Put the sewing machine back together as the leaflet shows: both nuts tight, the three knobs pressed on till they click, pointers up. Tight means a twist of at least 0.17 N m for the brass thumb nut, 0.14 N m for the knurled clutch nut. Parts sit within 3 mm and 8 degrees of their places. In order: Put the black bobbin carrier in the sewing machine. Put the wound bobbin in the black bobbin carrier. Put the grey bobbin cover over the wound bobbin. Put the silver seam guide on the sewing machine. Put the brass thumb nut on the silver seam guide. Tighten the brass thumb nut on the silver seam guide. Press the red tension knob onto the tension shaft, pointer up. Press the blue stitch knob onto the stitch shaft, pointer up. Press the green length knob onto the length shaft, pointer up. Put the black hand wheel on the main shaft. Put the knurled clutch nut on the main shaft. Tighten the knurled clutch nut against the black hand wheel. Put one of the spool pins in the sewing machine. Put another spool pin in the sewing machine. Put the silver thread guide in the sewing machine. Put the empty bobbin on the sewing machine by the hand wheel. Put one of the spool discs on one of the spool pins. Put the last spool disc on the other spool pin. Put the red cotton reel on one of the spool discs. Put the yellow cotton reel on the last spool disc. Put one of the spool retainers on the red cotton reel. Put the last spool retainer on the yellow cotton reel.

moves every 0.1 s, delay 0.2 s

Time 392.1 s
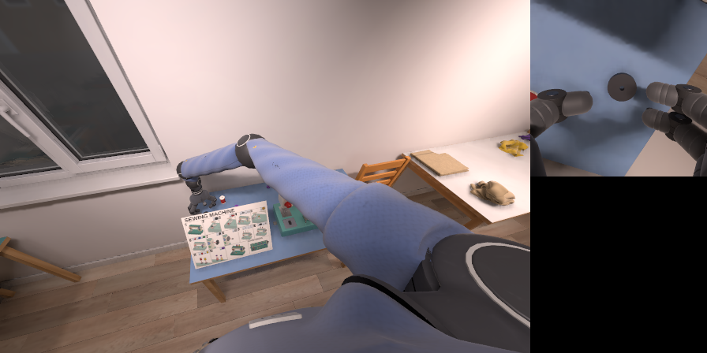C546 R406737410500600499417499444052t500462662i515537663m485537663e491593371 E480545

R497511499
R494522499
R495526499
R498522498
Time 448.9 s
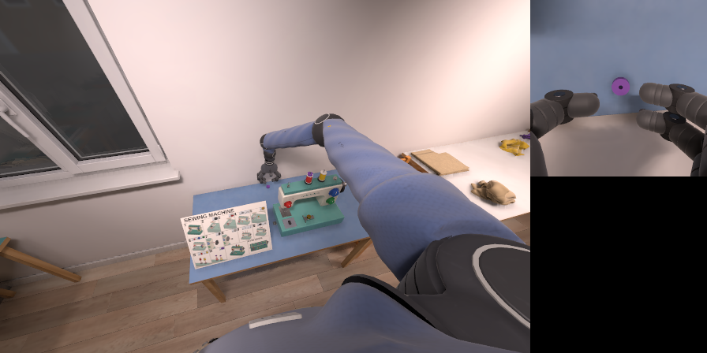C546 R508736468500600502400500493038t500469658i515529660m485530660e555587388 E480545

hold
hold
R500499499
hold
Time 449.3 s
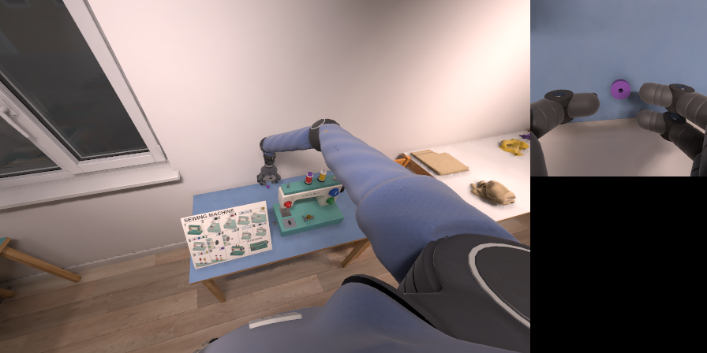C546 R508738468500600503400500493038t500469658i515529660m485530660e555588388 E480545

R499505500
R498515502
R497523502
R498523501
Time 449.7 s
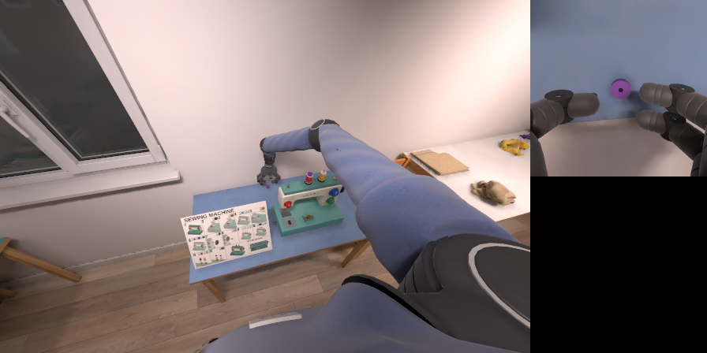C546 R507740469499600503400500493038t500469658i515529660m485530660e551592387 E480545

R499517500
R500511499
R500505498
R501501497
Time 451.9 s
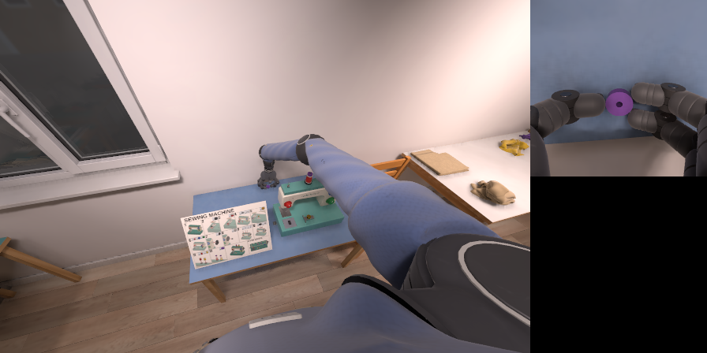C546 R507751470499600503400500493021t500476658i515521659m485519660e544601384 E480545

Ri500495501
Rt500501499i500499500m500498499
R501499498t500505498i500499499m500496499
R501497498t500507497i500498498m500495498
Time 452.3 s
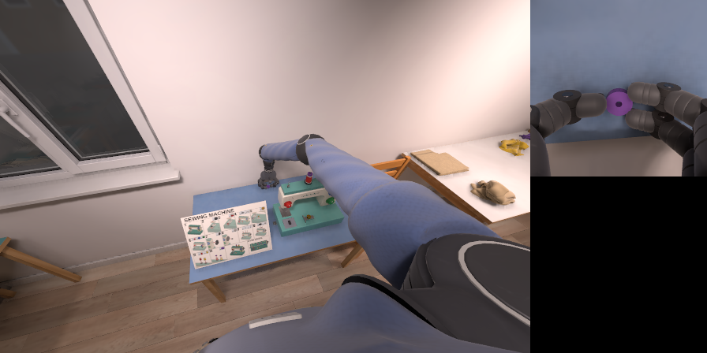C546 R507751470499600503400500493020t500476659i515517660m485519660e544601384 E480545

R501495498t500506498
R500492498i500496498m500494498
R500489497
R500487498
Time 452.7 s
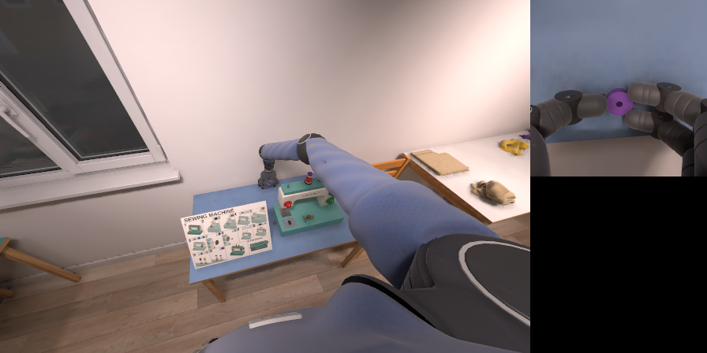C546 R507750470500600503400500493017t500478658i515518660m485518660e545600384 E480545

R500488498
R499489498
R500493498
hold
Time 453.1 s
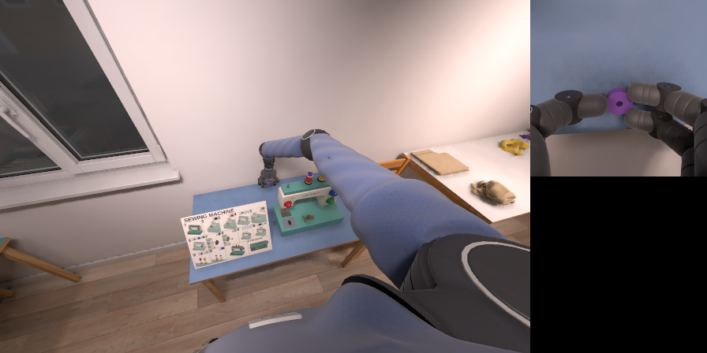C546 R507746470500600503400500493017t500478658i515518660m485517660e549596385 E480545

hold
hold
hold
hold
R501498498
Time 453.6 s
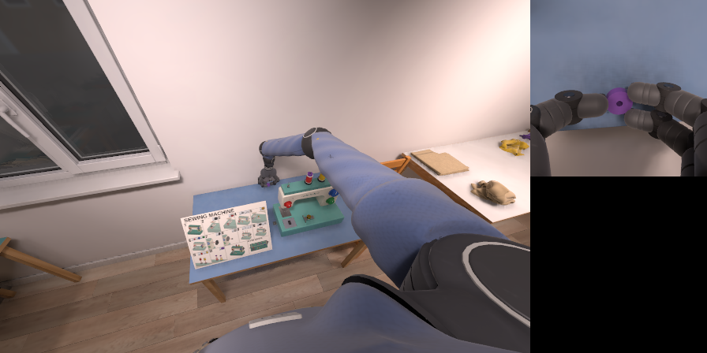C546 R507745470500600503400500493017t500478658i515518660m485517660e549596385 E480545

hold
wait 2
R502487496
R505475493
R510461490500501500500e529470507
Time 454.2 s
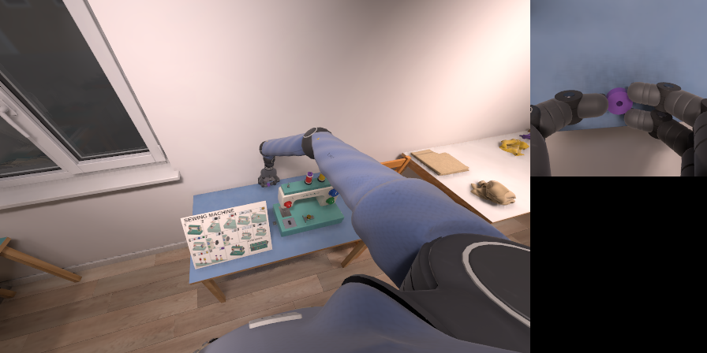C546 R507745470500600503400500493017t500478658i515518660m485517660e551594386 E480545

R514453486e535463507
R519445483500502500500e543459505
R522441479499502500500t500504499m500494496e546458501
R524438478498502500500e546460497
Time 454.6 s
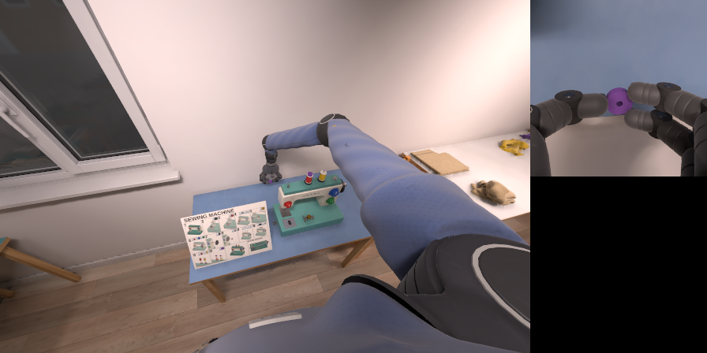C546 R512728465500600504400500494017t500478658i515518660m485517660e570577389 E480545

R525439478498502500500e544463494
R526441478499503500500e543465492
R527441477499503500500e544467489
R529441477498504500500e543468486
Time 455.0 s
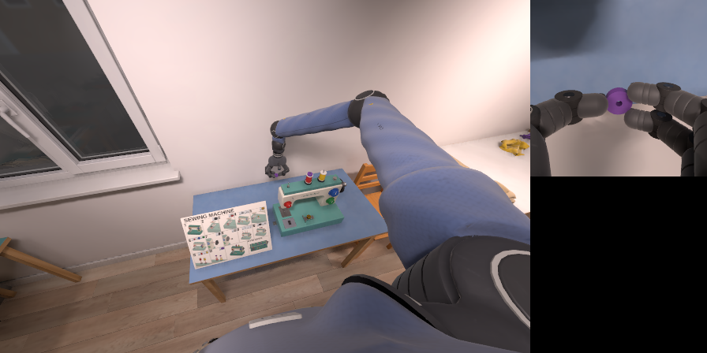C546 R523703457500600505400500497017t500478658i515518660m485517660e592558386 E480545

R531442477498504500500e542470483
R532442477498505500500e541473481
R534445476499506500500e540478479
R537446477499507500500e543479475
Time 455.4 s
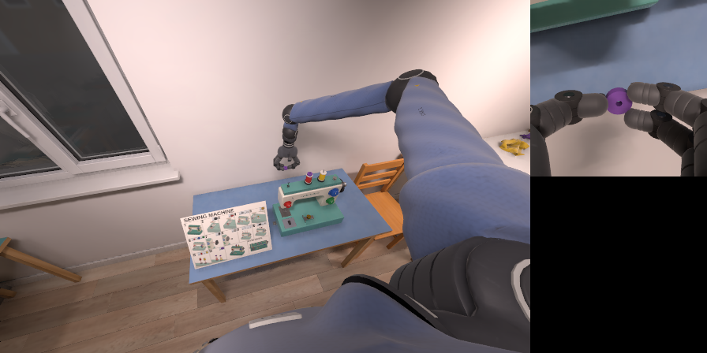C546 R535678447499600505400499503017t500478658i515518660m485517660e613544378 E480545

R541451476499509499500e542483473
R545454476499512500500e543487470
R547460475499514500500
R548472475499516500500
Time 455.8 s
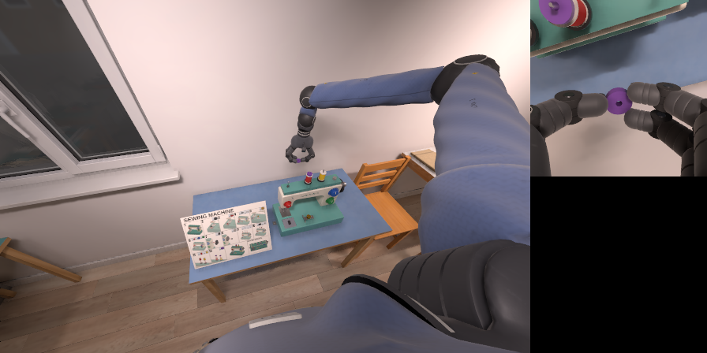C546 R552657438499600506401498515017t500478658i515518660m485517660e633536365 E480545

R547485476499517500500
R542502480499514500500
R534514484499510500500
R522520490e512509489
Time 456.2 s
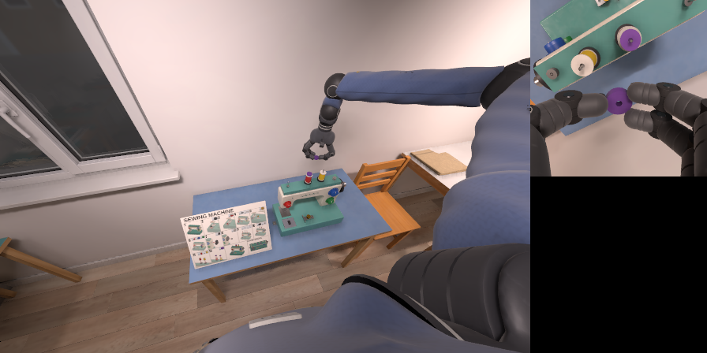C546 R572648428499600506407497537017t500478658i515518660m485517660e651538351 E480545

R510519495499502499500
R502510498
hold
R500498498
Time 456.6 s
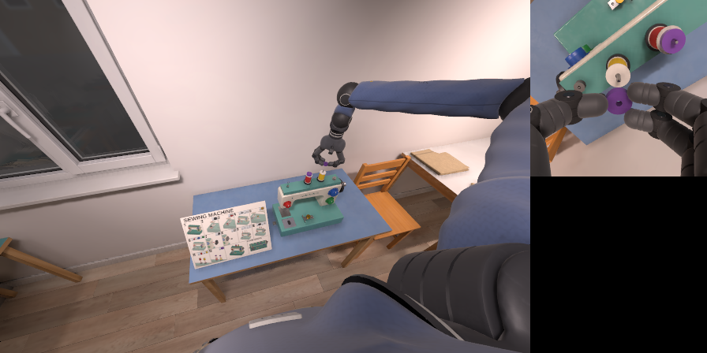C546 R580656425500600505410498544017t500478658i515518660m485517660e653541348 E480545

R500498498501500500500
R500498498
hold
hold
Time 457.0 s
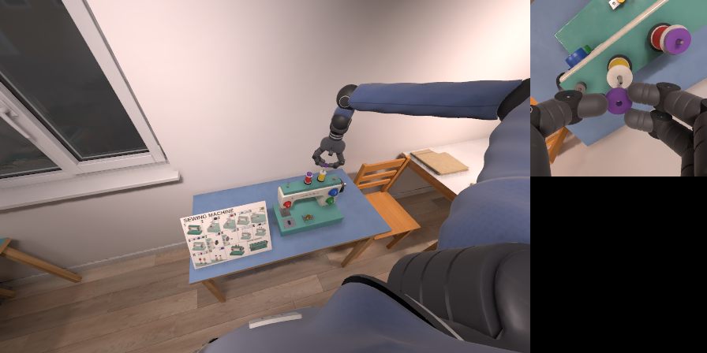C546 R580656425500600505410497544017t500478658i515518660m485517660e654541347 E480545

hold
R498498499
R497498499
hold
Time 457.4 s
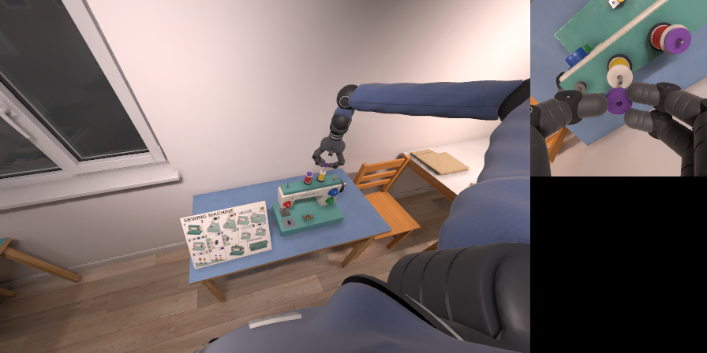C546 R580656425500600505410497544017t500478658i515518660m485517660e654541348 E480545

hold
Rt500504499i500497499m500493496
hold
R499501496
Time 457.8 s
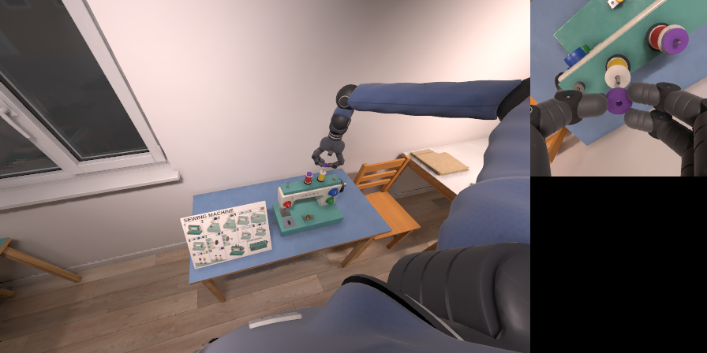C546 R580656425500600505410497544017t500478658i515518660m485517660e654541348 E480545

R497505493501500500500
R496507492502500501500
R497508494
R499507496
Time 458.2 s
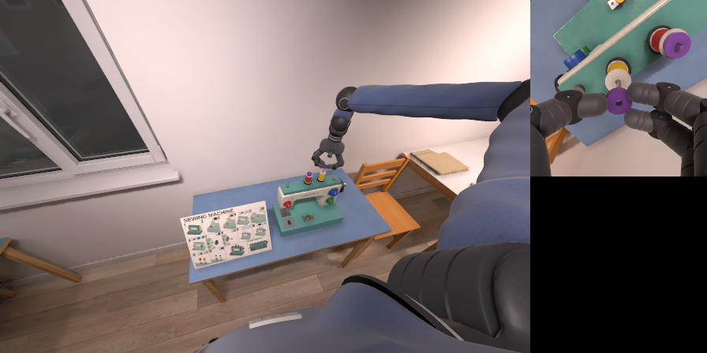C546 R579659423499600506410496544017t500478659i515517660m485517660e655542347 E480545

R499505498501500500500
R499502499
R499502499
R499502498
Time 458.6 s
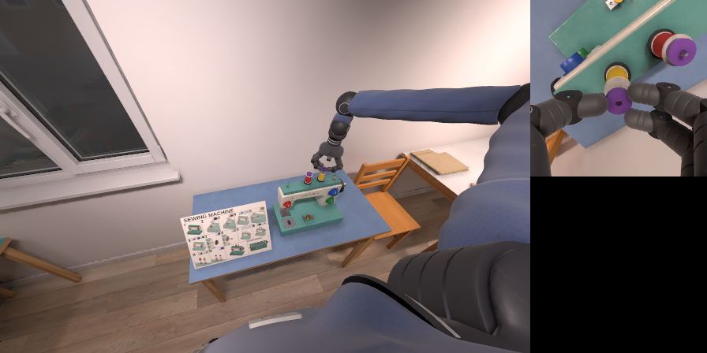C546 R579662423499600508410496544017t500478659i515517660m485517660e655544347 E480545

R499502498
R499501499
hold
hold
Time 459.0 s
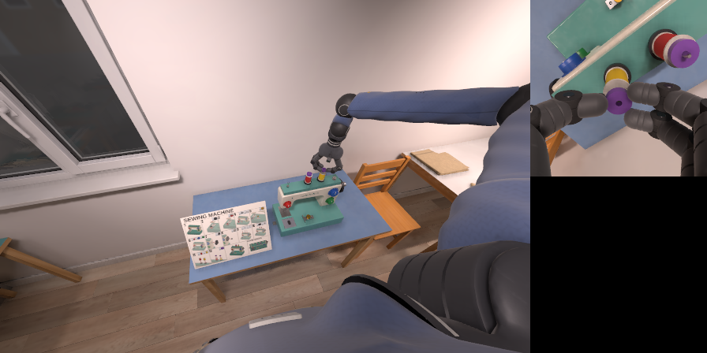C546 R579663423499600508410496544017t500478659i515517660m485517660e655544347 E480545

hold
hold
R500499498
hold
R500498498
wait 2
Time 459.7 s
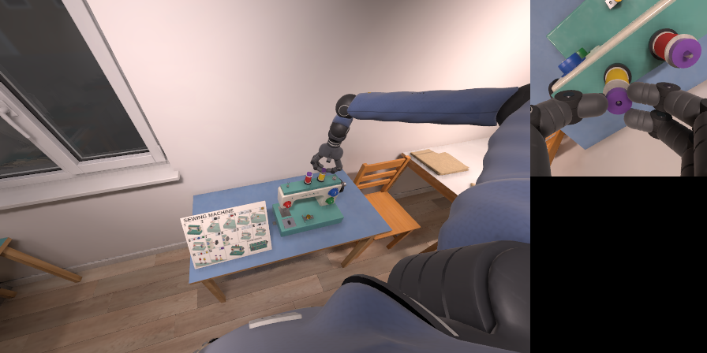C546 R579663423499600508410496544017t500478659i515517660m485517660e655544347 E480545

hold
R499505498
R499511498
R500509498
hold
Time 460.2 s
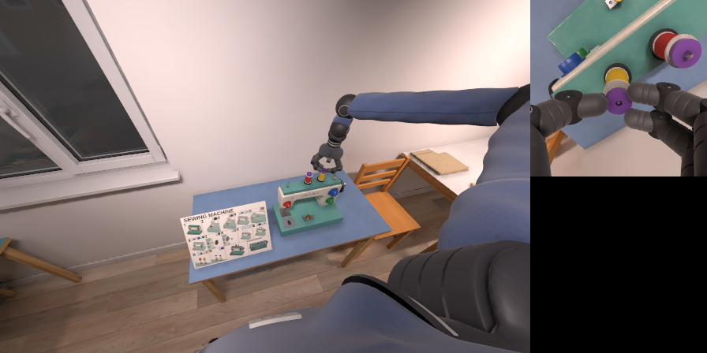C546 R579665423499600508410496544017t500478659i515517660m485517660e655545347 E480545

hold
hold
R499499499t500503500m500495497
Rt500501500i500499500m500498499
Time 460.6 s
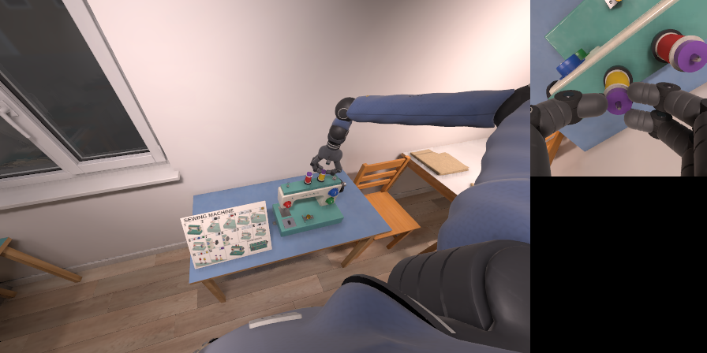C546 R579666423499600508410496544017t500478658i515518660m485517660e655546348 E480545

R499499498t500499500i500501500m500501500
R499497498t500498500i500502500m500502500
R500490498t500496500i500504500m500503500e499496500
R500481497t500495500i500505500m500505500
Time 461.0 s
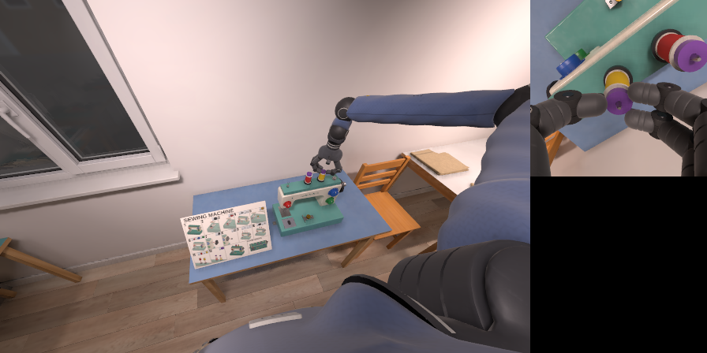C546 R579666423499600508410496544020t500476659i515519660m485518660e655545347 E480545

R499471496i500507500m500508500
R499465495
R499462496i500504500
R500463496e501490497
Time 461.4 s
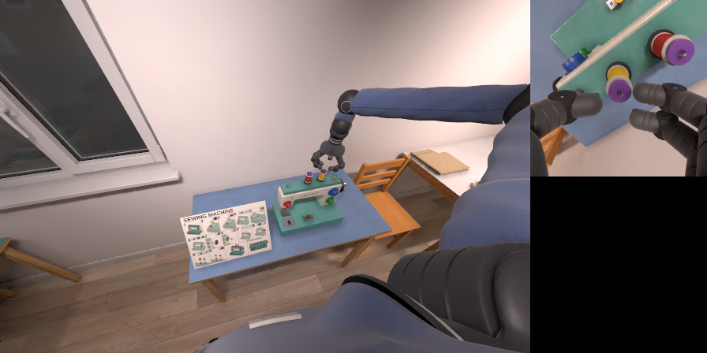C546 R579655422499600508410495544031t500472659i515525660m485525660e657542345 E480545

R499467497
R499474497
R499485498
hold
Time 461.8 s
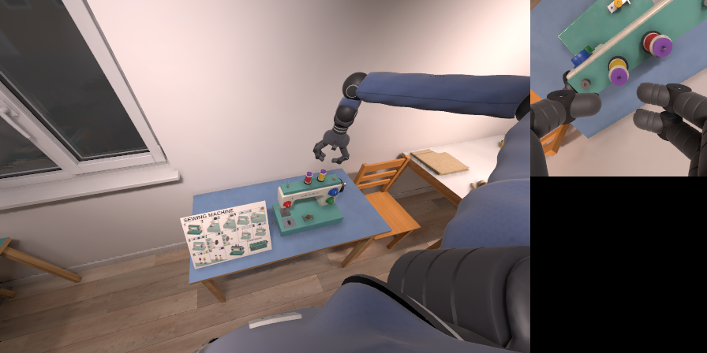C546 R579642421499600508410495544033t500471659i515527660m485527660e658539343 E480545

hold
hold
hold
hold
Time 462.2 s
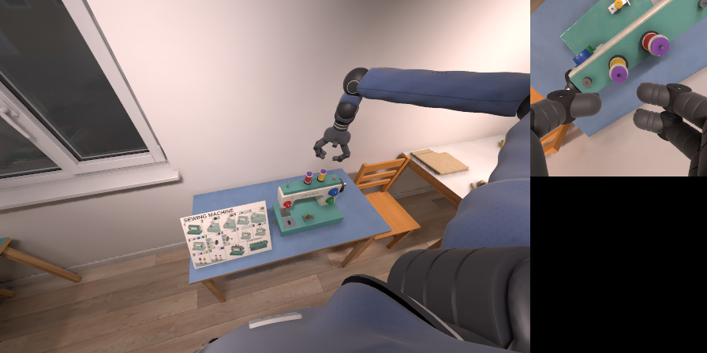C546 R579641421499600508410496544033t500471659i515527660m485527660e658538343 E480545

hold
hold
hold
hold
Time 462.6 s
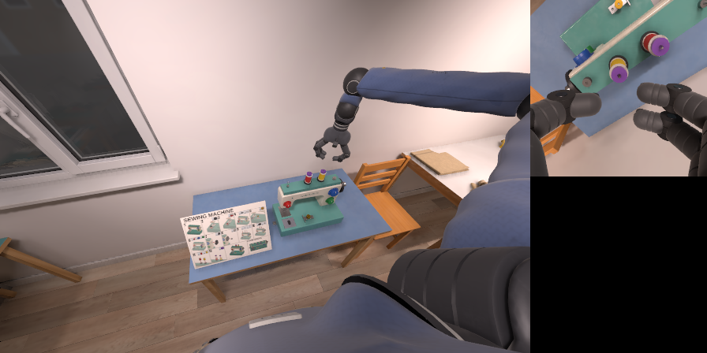C546 R579641421499600508410496544033t500471659i515527660m485527660e658538343 E480545

hold
hold
hold
hold
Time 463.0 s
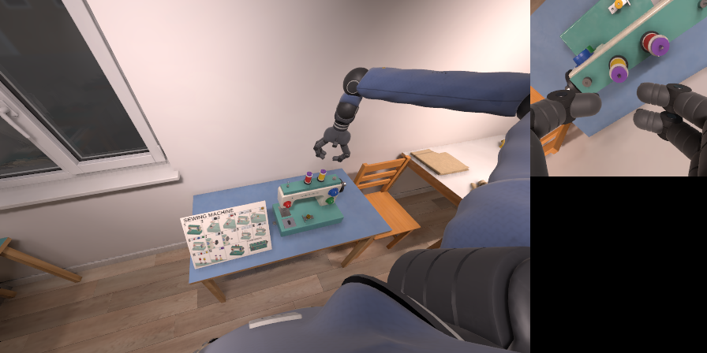C546 R579641421499600508410496544033t500471659i515527660m485527660e658538343 E480545

done
